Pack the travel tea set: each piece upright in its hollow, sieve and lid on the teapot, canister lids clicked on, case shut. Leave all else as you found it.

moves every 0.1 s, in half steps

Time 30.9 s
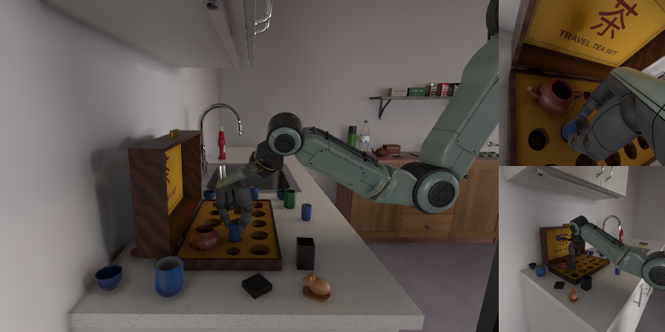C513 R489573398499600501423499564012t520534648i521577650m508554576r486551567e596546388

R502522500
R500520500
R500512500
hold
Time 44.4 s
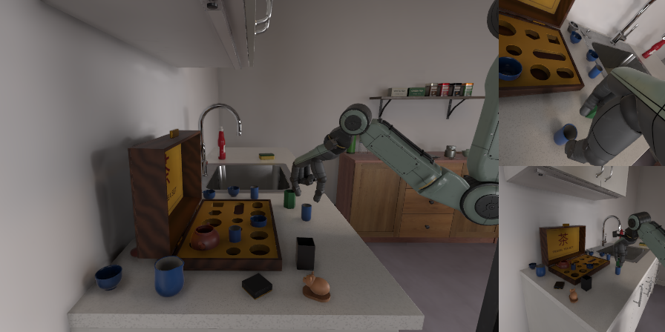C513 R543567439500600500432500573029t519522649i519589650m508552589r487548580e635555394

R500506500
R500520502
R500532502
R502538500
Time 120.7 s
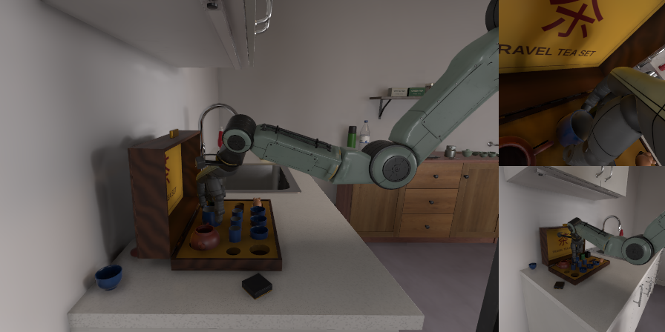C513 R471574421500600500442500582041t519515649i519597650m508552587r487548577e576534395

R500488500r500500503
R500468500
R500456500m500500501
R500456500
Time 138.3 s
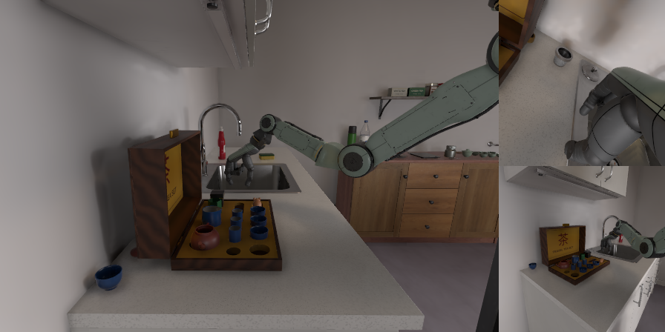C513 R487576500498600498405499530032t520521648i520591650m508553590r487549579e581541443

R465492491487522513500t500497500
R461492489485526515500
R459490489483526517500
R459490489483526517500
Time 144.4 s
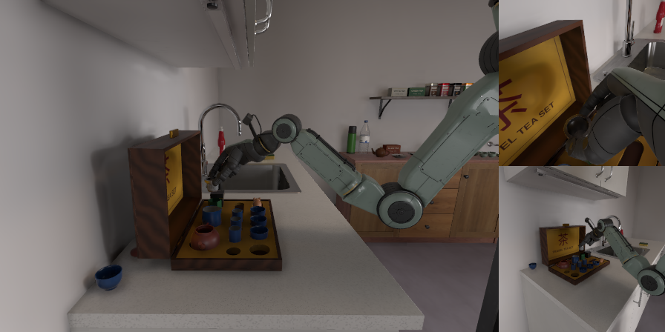C513 R472554435435571473463501593025t520526649i520586650m508553577r487551567e592563406

R499500398498490500500
R499498398498490498500
R499498398498492498500
R499500400500492498500
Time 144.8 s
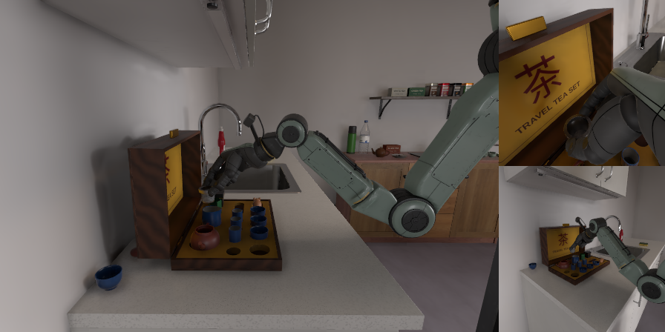C513 R472554412437571469457502590025t520526649i520586650m508553577r487551567e593565398

R498506404500490498500
R499518414498492500500
R498528434498494500500
R499532466
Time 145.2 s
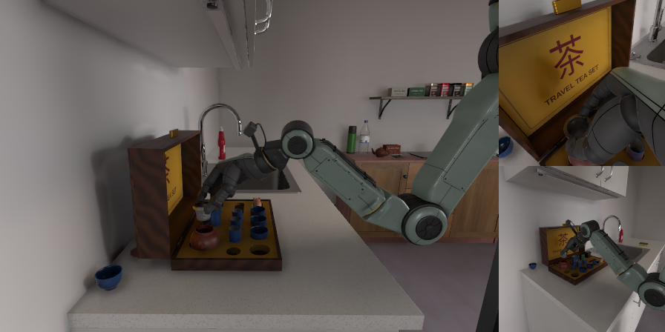C513 R472558395439572466453503588025t520526649i520586650m508553577r487551567e595566392

R501528490
R502516498
R500504500
R500500500500498500500
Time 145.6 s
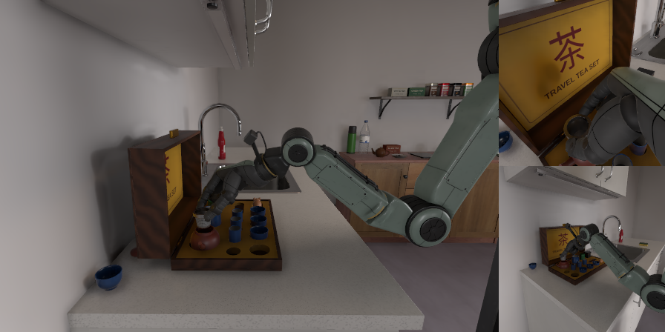C513 R472561395440572465453503588025t520526649i520586650m508553577r487551567e597567391

hold
hold
R500508502
R502516504500502502500
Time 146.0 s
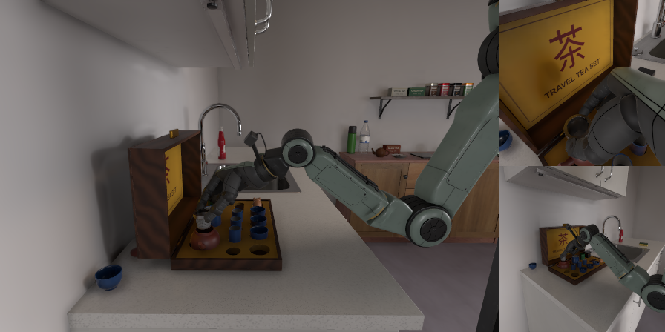C513 R472563395440572465452503588025t520526649i520586650m508553577r487551567e598567391

R502520504
R502520500
R500526500
R500532500
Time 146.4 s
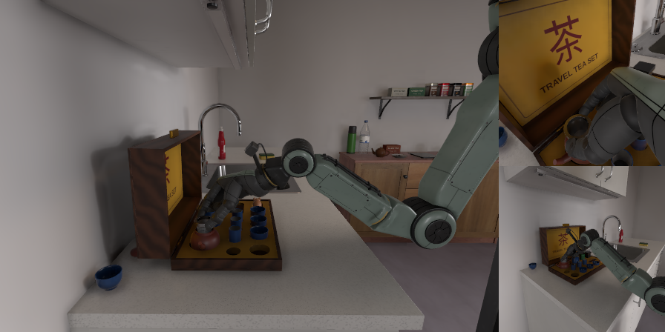C513 R472568395439571465453502588025t520526649i520586650m508553577r487551567e601568391

R500528500
R502520500
hold
R500502500
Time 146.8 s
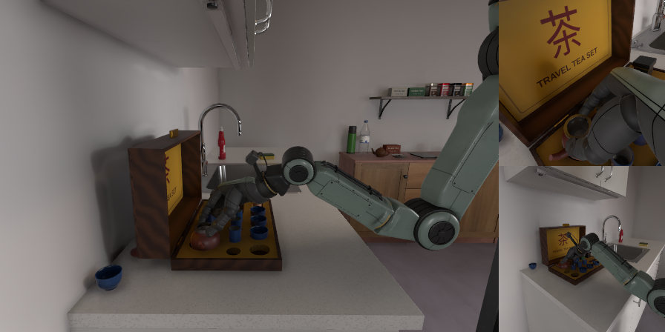C513 R472571395439571465453502588025t520526649i520586650m508553577r487551567e603569391

hold
Rt500513497m500501499r500501500
Rt500510498i502491499
Rt500503500i500497500m500500499r499500500
Rt500499500i499500500m500499501r500499500
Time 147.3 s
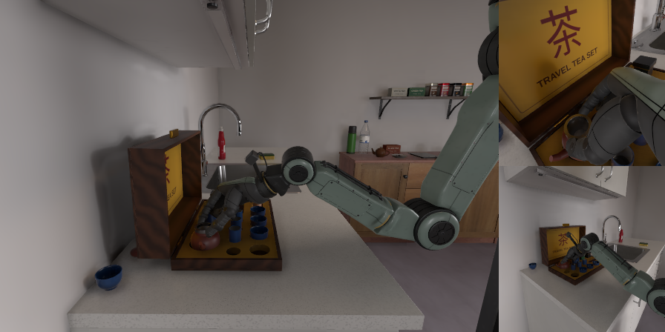C513 R472571395439571465453502588026t519526648i520587650m508554576r486552567e603569391

Ri499500499
Rt500499500i500501500
Ri500501500
Rt500497500i500503500
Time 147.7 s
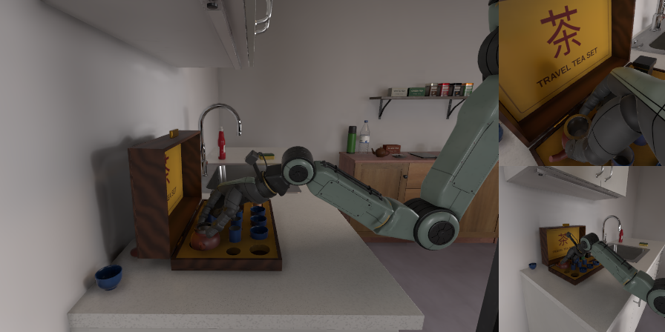C513 R472572395439571465453502588028t519523649i519588650m508553577r486551567e603569391

Rt500493500i500506500m500499504r500499504
Ri500506500m500500507r500499506
Rt500496500m500499508r500497508
Rm500500508r500499507
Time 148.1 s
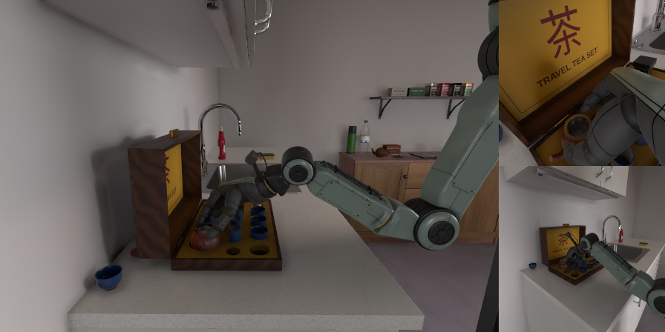C513 R472572395439571465453502588037t519517649i519594650m508552584r487548574e603569391

Rr500499506
R500498500m499501504
R500490500r500500502
R500478500t500501500m500500501
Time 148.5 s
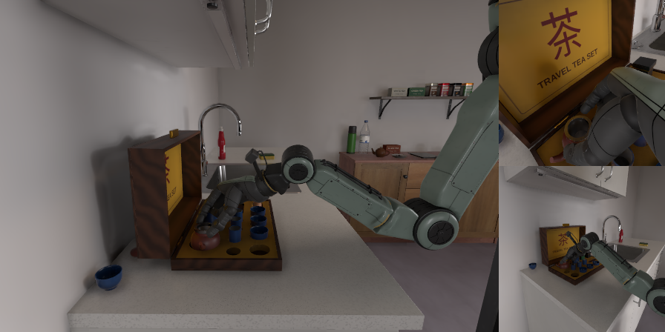C513 R472570395439571465453502588038t519517649i519594650m508553589r487548579e602569391

R500470496504496500500
R501468490510490499500
R500478480518482496500
R500488474524476496500
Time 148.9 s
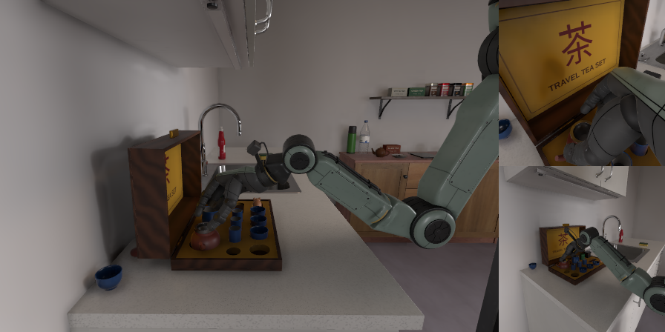C513 R472565393442575466446496584037t519518649i519594650m508552589r487548579e600568391

R502494472526476496500
R502498472526476496500
R502498472526474496500
R501498470526474496500
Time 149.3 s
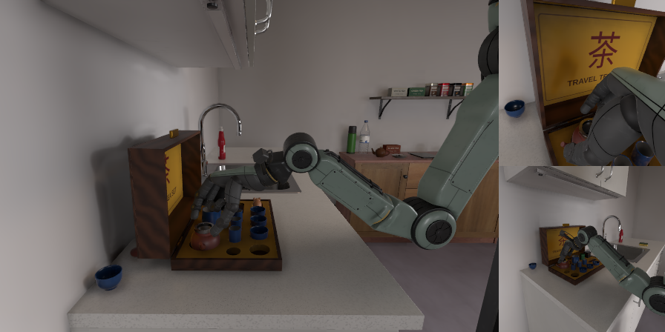C513 R473564386452584473429481568037t519518649i519594650m508552589r487548579e599568390

R502498472526474496500
R500498472526474496500
R498498472526474498500
R498498474526476498500
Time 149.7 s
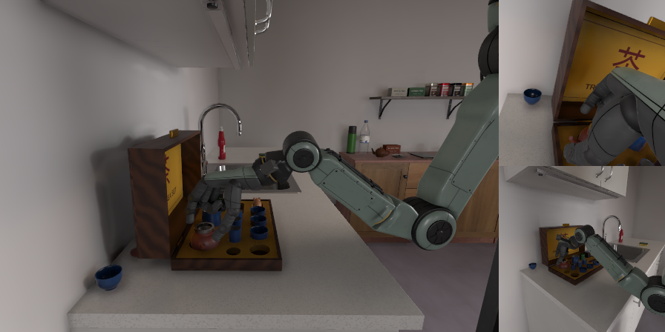C513 R473564381458589481418472550037t519518649i519594650m508552589r487548579e598567388

R496498474526476496500
R496496474526474496500
R494496476526474496500
R494498476526476496500
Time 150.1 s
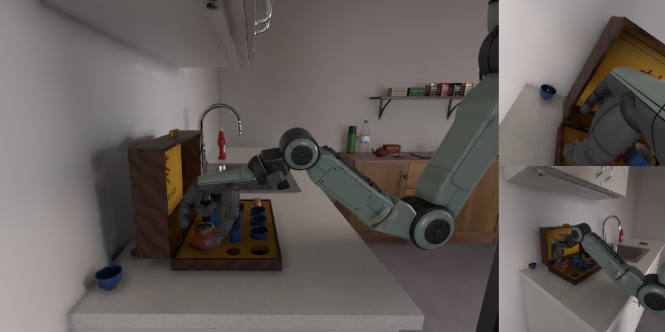C513 R472564375464593494409467524037t519518649i519594650m508552589r487548579e595566386

R492498477526476496500
R490496477526474496500
R490496479526474496500
R488496481526474496500
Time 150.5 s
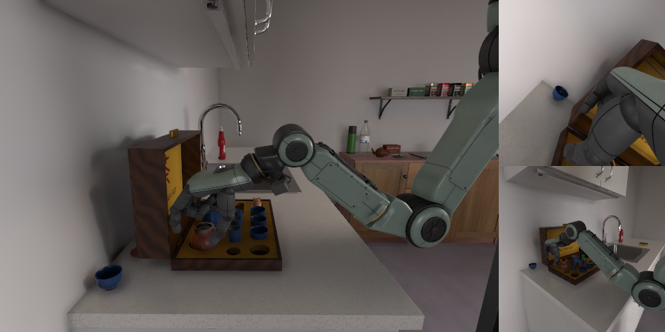C513 R470563371467594506406467499037t519518649i519594650m508552589r487548579e591564384

R488496479524474496500
R488498479524476496500
R484496481526476496500
R482498481526474496500
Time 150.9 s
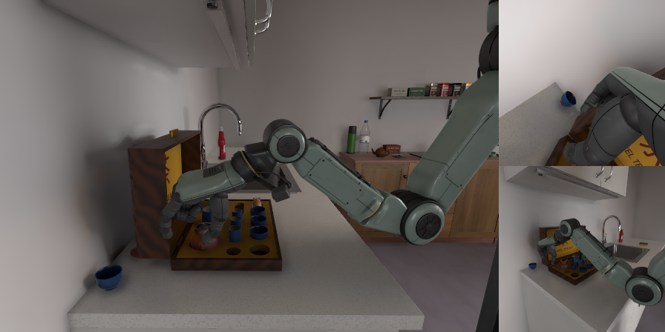C513 R468563367468593517407472478037t519518649i519594650m508552589r487548579e586561382

R480498482526474498500
R478500482526476496500
R472498482526476496500
R464500483526474496500
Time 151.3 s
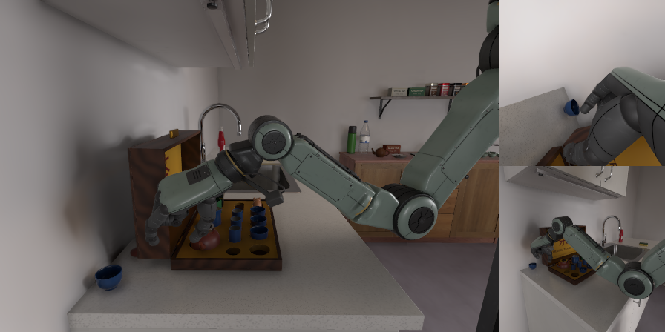C513 R461562363466589531414483453037t519518649i519594650m508552589r487548579e580556380

R449502486524476496500
R433504490522478498500
R423508493518482498500
R418510499514486499500
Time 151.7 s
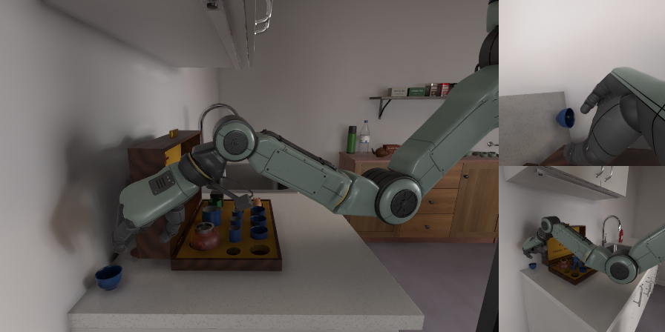C513 R446564362463584540422495438037t519518649i519594650m508552589r487548579e569546378

R422510501510488499500
R430516502508490501500
R438520501508492501500
R456526502504494502500
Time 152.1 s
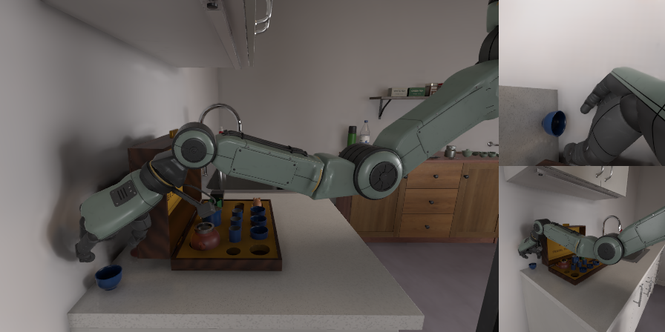C513 R431567362461581543426501432037t519518649i519594650m508552589r487548579e557533377

R478532500500496502500
R494526501
hold
hold
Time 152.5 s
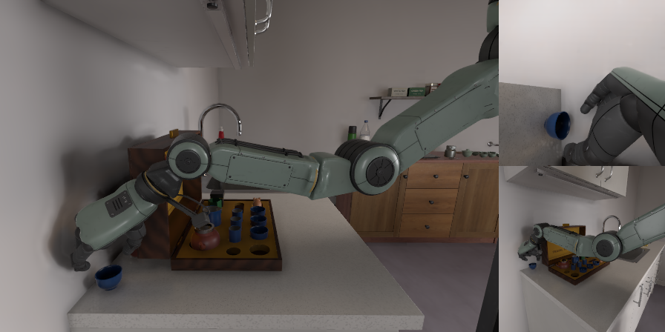C513 R429571362460581543427500432037t519518649i519594650m508552589r487548579e556531377

R502500500500500500500
hold
R500502500
R500510500
R498520498
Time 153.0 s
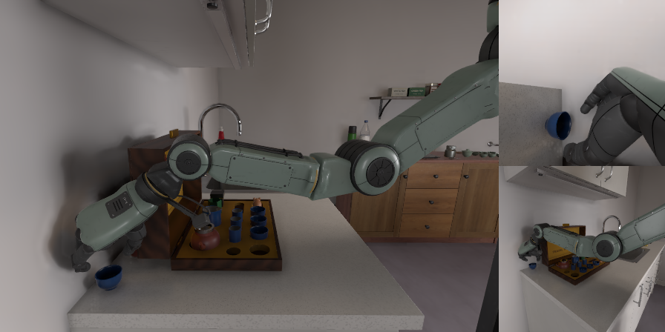C513 R430572362460581543427500432037t519518649i519594650m508552589r487548579e556531377

R498528498
R500530498
R500528498
R500520500
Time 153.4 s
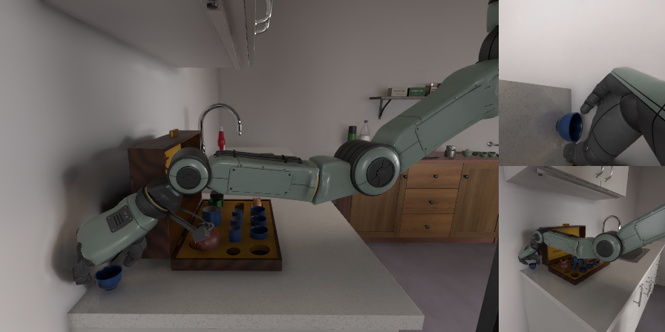C513 R429579362460581543427500432037t519518649i519594650m508552589r487548579e556531377

R500510500
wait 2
Rt500501500i500499500
Rt500504500i500496500
Rt500508500i500492500
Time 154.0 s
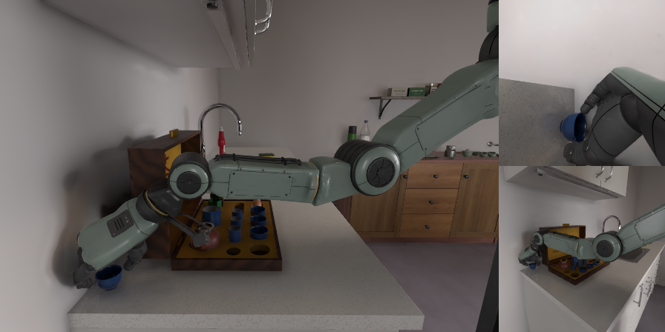C513 R429580362460581543427500432035t519519649i519593650m508552589r487548579e556531377

Rt500510500i500490500
Rt500511500i501489500
Rt500500499i500499500
Rt501504499i501494499m500500498r500500498
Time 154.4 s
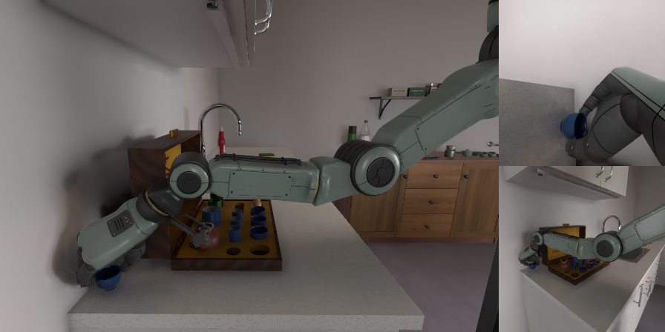C513 R429580362460581543427500432026t519525649i519588651m508552589r487548579e556531377

Rt501509498i501490498m500500496r500500496
Rt501511498i502489498
Rt501514498i502487498m500500496r500500496
Rm500500496r500500497
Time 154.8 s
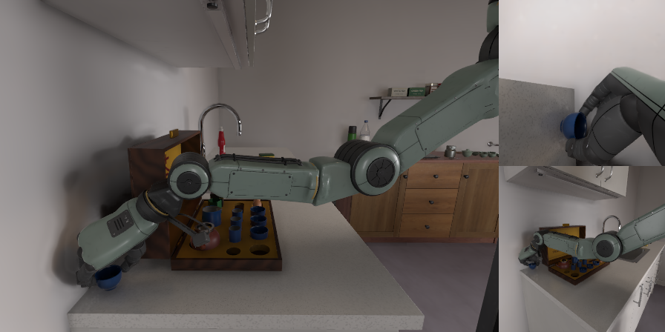C513 R429580362460581543427500432025t520525648i520586650m508552585r487548575e556531377

Ri501487497m500500496r500500497
Rm500500496r500501497
R500498500m500500496r500501497
R504486500
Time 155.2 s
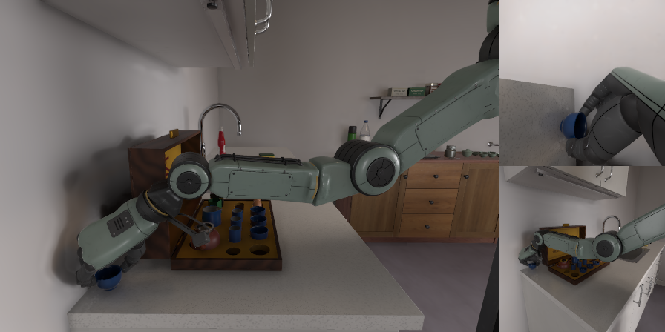C513 R429580362460581543427500432025t520525649i519586650m508552580r487549571e556531377

R510470499m500500497r500501497
R530468497
R550476498m500501498r500501498
R562484499500500498500
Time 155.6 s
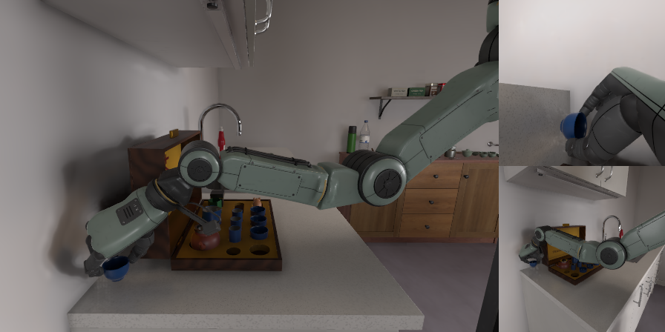C513 R435574361460581542427500431025t520525649i519586650m508553577r487550568e561538377

R570486502m500501499r500502499
R577486505500502498500
R583486511
R590484518
